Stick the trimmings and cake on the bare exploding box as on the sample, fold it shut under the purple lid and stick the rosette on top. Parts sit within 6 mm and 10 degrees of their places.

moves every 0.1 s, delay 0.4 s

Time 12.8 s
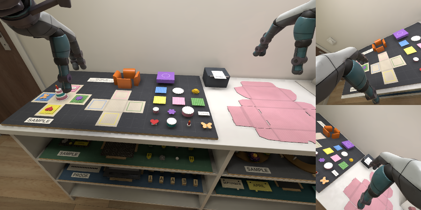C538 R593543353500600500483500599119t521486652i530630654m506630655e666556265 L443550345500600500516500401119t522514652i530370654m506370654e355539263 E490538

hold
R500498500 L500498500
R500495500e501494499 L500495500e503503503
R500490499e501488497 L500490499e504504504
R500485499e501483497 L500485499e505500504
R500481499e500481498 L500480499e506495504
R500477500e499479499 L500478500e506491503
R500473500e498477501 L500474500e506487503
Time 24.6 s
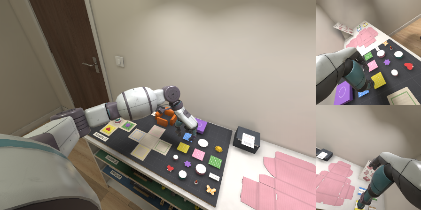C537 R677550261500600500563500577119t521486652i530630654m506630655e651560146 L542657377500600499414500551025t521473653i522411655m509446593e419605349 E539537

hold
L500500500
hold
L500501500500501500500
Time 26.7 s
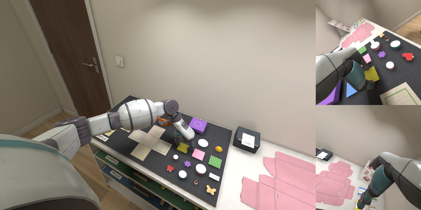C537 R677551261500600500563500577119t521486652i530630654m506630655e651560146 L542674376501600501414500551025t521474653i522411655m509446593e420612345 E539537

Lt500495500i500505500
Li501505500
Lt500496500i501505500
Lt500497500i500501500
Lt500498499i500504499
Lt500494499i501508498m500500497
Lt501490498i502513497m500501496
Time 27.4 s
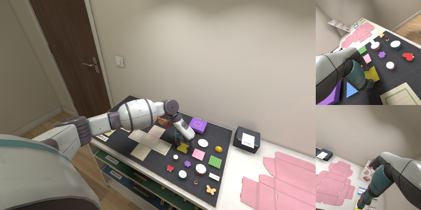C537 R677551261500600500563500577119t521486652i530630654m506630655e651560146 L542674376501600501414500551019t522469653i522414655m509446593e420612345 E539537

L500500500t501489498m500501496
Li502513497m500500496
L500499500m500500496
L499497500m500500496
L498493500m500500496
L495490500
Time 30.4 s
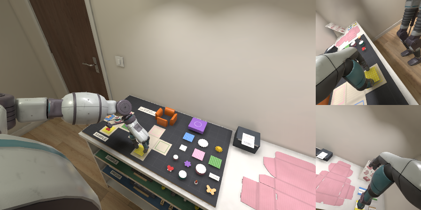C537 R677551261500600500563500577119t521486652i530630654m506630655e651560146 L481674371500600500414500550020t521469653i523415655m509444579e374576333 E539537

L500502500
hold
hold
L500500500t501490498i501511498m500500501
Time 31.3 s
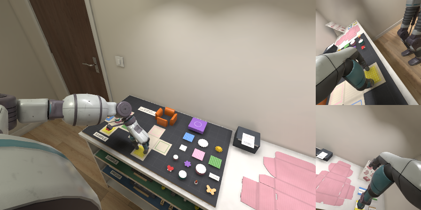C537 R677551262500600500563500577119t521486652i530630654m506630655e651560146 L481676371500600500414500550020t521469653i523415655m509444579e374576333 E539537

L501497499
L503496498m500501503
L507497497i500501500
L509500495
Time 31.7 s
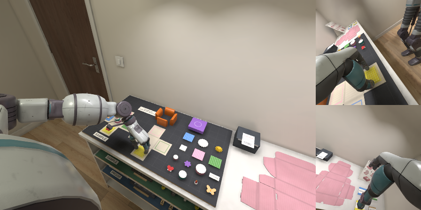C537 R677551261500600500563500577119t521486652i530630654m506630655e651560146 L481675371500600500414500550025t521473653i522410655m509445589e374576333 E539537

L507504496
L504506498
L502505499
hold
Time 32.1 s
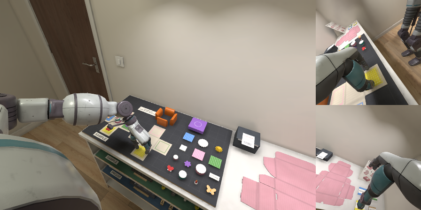C537 R677551262500600500563500577119t521486652i530630654m506630655e651560146 L484674370500600500414500550025t521474653i522410655m509446592e375576333 E539537

hold
hold
L500499500
L501495500t500499500
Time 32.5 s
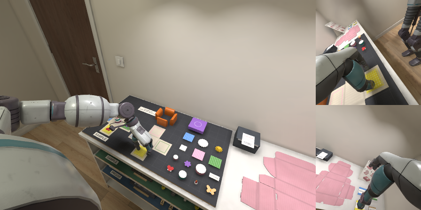C537 R677551262500600500563500577119t521486652i530630654m506630655e651560146 L485675369500600500414500550026t522474653i522411655m509446592e375578334 E539537

L507490503
L516486506
L529487511
L540489516
L547493519
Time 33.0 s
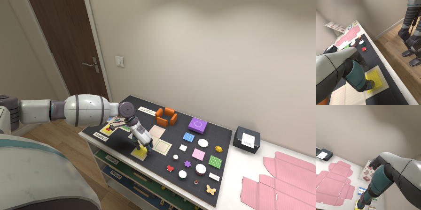C537 R677551261500600500563500577119t521486652i530630654m506630655e651560146 L485674369500600500414500550025t522474653i522411655m509446592e375577333 E539537

L550494520
L550496519
L550497519e546526517
L550499519
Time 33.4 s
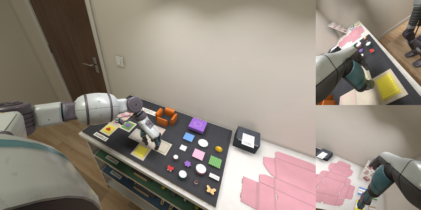C537 R677551262500600500563500577119t521486652i530630654m506630655e652560146 L499669374500600500414500550025t522473653i522411655m509446592e382586336 E539537

L551500520
L551501520
L550502520
L547505518
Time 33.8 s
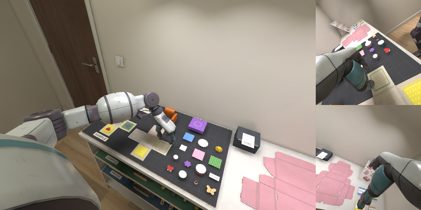C537 R677550261500600500563500577119t521486652i530630654m506630655e651560146 L522667383500600499414500551025t522473653i522411655m509446592e406603344 E539537

L542506516
L533508512
L522510509
L510511505
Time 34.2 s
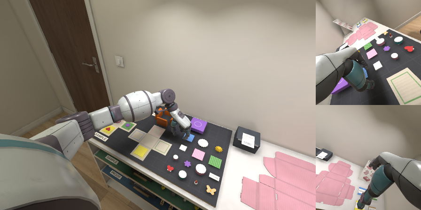C537 R677550261500600500563500577119t521486652i530630654m506630655e651560146 L541668390500600499414500551025t522473653i522411655m509446592e423609348 E539537

L503509502
L499507500
L499505500
L500503500
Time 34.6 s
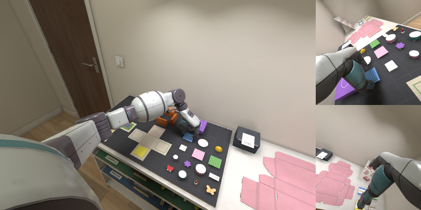C537 R677551261500600500563500577119t521486652i530630654m506630655e651560146 L553671395500600499414500551025t522473653i522411655m509446592e439612350 E539537

hold
Li499500500
Li499499500
Lt500498500i500502500
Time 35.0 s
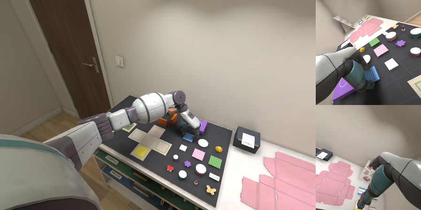C537 R677550261500600500563500577119t521486652i530630654m506630655e651560146 L554673395500600500414500551025t522473653i522411655m509446592e441613350 E539537

Lt500495500i501505500
hold
Lt500495500i501506500
Lt499495500i500505500
Lt499500500i500506500
Lt500497499i500504499
Lt500493498i501508498m500500497
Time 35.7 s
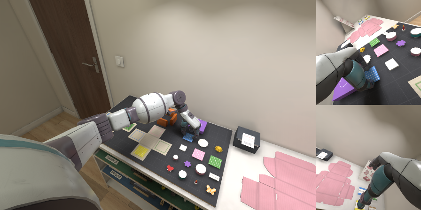C537 R677550261500600500563500577119t521486652i530630654m506630655e651560146 L554673395500600500414500551020t522470653i523414655m509446592e441613350 E539537

Lt501488497i502512497m500501496
Li502513497m500500496
Lm500500496
Lm500500496
L499501500m500500496
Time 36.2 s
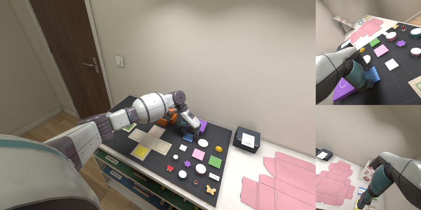C537 R677550261500600500563500577119t521486652i530630654m506630655e651560146 L554673395500600500414500551019t521469653i522415655m509446591e441613350 E539537

L499500500
L498498500m500500496
L495496501
L489495501m500500497e488494501
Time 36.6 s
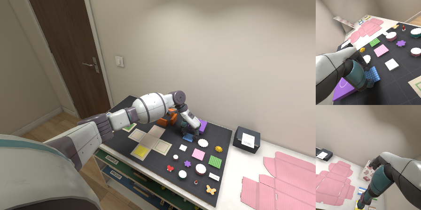C537 R677550261500600500563500577119t521486652i530630654m506630655e651560146 L554673395500600500414500551019t521469653i523415655m509446585e441613350 E539537

L478495502m500499498e479492500
L467496502
L455498503m500498498
L448498503
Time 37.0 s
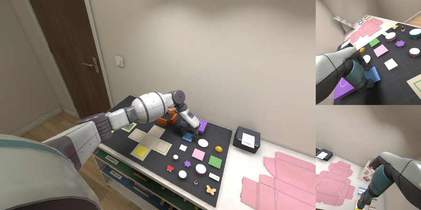C537 R677550261500600500563500577119t521486652i530630654m506630655e651560146 L552672395500600500414500551019t521469653i523415655m509446581e440613350 E539537

L444498504
L445499504
L445500504
L445500504
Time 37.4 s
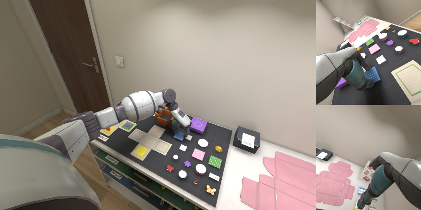C537 R677551261500600500563500577119t521486652i530630654m506630655e651560146 L537671397500600501414500550020t521469653i523415655m509444579e428610349 E539537

L444500504e461478491
L444501504
L444501504
L446502504
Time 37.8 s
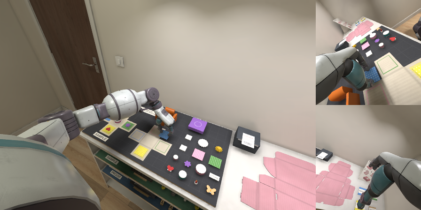C537 R677551261500600500563500577119t521486652i530630654m506630655e651560146 L514671398500600501414500550020t521469653i523415655m509444578e410604345 E539537

L452503504
L460503503
L471504502
L481504502
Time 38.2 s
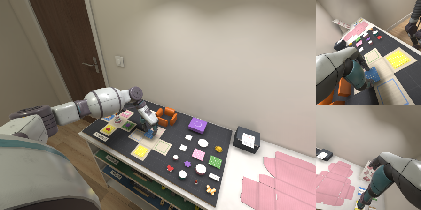C537 R677551261500600500563500577119t521486652i530630654m506630655e651560146 L491671400501600500414500550020t521469653i523415655m509444578e394595341 E539537

L490504500
hold
L500500500
hold
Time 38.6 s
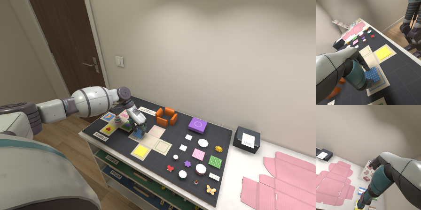C537 R677550261500600500563500577119t521486652i530630654m506630655e651560146 L475672402501600500414500550020t521469653i523415655m509444578e385589338 E539537

hold
L501503500500499500500
L501505500
L501505500
L501504501
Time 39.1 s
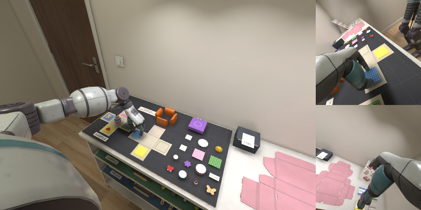C537 R677551261500600500563500577119t521486652i530630654m506630655e651560146 L474673402500600500414500550020t521469653i523415655m509444578e384588337 E539537

L500503500
L500503500
hold
hold
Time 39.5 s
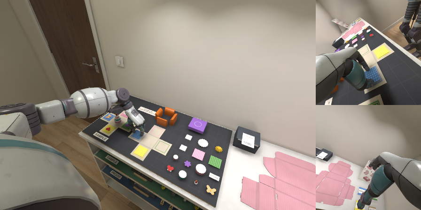C537 R677551261500600500563500577119t521486652i530630654m506630655e651560146 L474674402500600500413500550020t521469653i523415655m509444578e384589337 E539537

hold
Lt501489498i502511498m500501501
L500499500t500495499i500505499m500501506
Lt500502500i499498500m500501510
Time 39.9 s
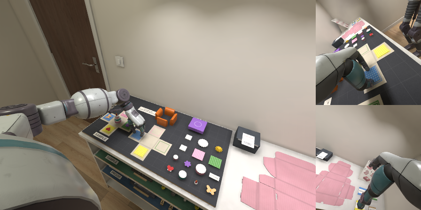C537 R677551261500600500563500577119t521486652i530630654m506630655e651560146 L474675402500600500413500550020t521469653i523415655m509444578e385590337 E539537

Lt500504500i499496500m499499509
L500499500t500505500i499495499
Lt500503500m500500503
L501497499i500499500m500500502
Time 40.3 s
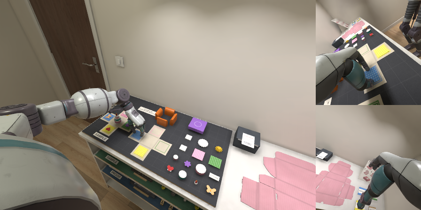C537 R677551261500600500563500577119t521486652i530630654m506630655e651560146 L474675402500600500413500550019t521469653i523415655m509445582e385590337 E539537

L502496498m500500502
L506497496m500500502
L510500495
L509504496m500501501
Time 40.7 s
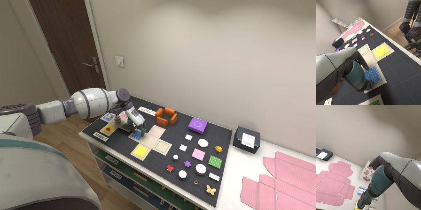C537 R677551261500600500563500577119t521486652i530630654m506630655e651560146 L474675402500600500413500550026t521473653i522410654m509445590e385589337 E539537

L504506498m500501501
L501505499
L500503500
hold
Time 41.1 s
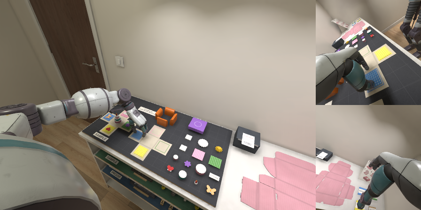C537 R677551261500600500563500577119t521486652i530630654m506630655e651560146 L477674400500600500413500550026t521474653i522410655m509445592e385589337 E539537

hold
L500498500
L501495499
L508490497e499493502
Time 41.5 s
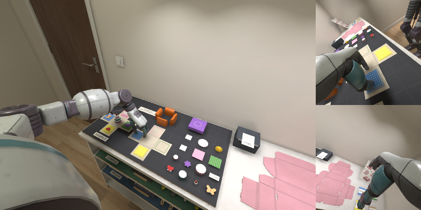C537 R677551262500600500563500577119t521486652i530630654m506630655e651560146 L478675400500600500413500549026t521474653i522410655m509446593e385590337 E539537

L518486493
L532486487
L543490482
L550493479
L553494479
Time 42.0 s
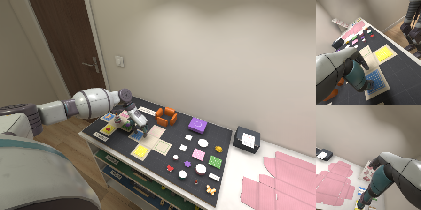C537 R677550261500600500563500577119t521486652i530630654m506630655e652560146 L480673399500600500413500549026t521474653i522410655m509446593e386589338 E539537

L553496478
L553497478
L553498478e529518508
L554499478e531518508
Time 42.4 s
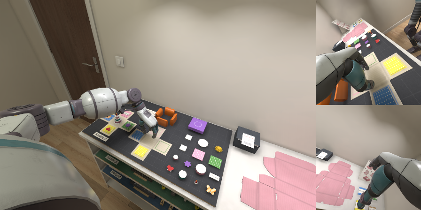C537 R677551262500600500563500577119t521486652i530630654m506630655e651560146 L495669393500600500413500550026t521474653i522410655m509446593e390593340 E539537

L554500478e533519507
L554501478e535520506
L553501479
L553502478
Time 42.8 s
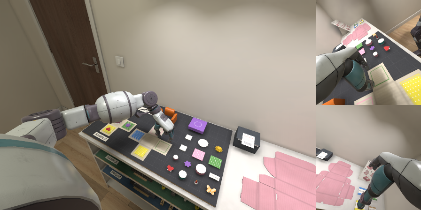C537 R677551262500600500563500577119t521486652i530630654m506630655e652560146 L518667383500600500413500550026t521474653i522410655m509446593e402601343 E539537

L550505479
L545505482
L535508486
L525509490
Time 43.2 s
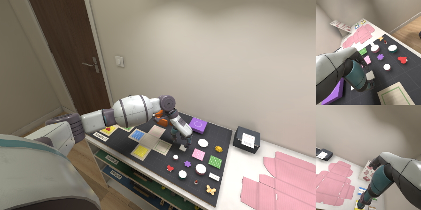C537 R677551261500600500563500577119t521486652i530630654m506630655e651560146 L540667374500600500413500550026t521474653i522410655m509446593e417609345 E539537

L512509494
L503508498
L500507500
L500506500
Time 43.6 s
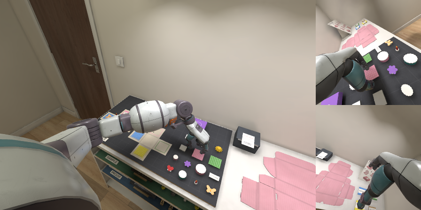C537 R677551261500600500563500577119t521486652i530630654m506630655e651560146 L560670365500600500413500550026t521474653i522410655m509446593e434617346 E539537

hold
hold
hold
hold
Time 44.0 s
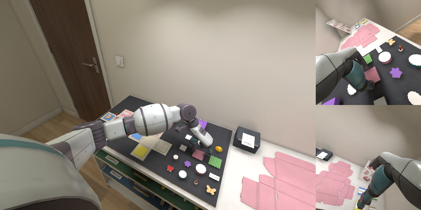C537 R677550261500600500563500577119t521486652i530630654m506630655e651560146 L562673364500600500413500550026t521474653i522410655m509446593e435618345 E539537

Lt500497500i500504500
Lt500495500i500506500
Li501506500
Lt500496500i501507500
Lt500501500i501507500
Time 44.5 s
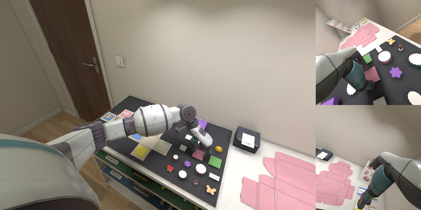C537 R677551261500600500563500577119t521486652i530630654m506630655e651560146 L562674364500600500413500550025t521474653i522410655m509446593e435618345 E539537

L500501500500501500500t500499499i500503499
Lt500494499i501507498m500500498
Lt501489498i502511497m500501496
Lt501487498i502513497
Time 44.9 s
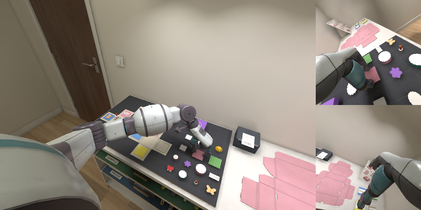C537 R677551261500600500563500577119t521486652i530630654m506630655e651560146 L562673364500600500413500550019t521470653i523415655m509446593e435618345 E539537

L499500501m500500496
L499499500m500500496
L499498500m500500496
L498496502m500500496
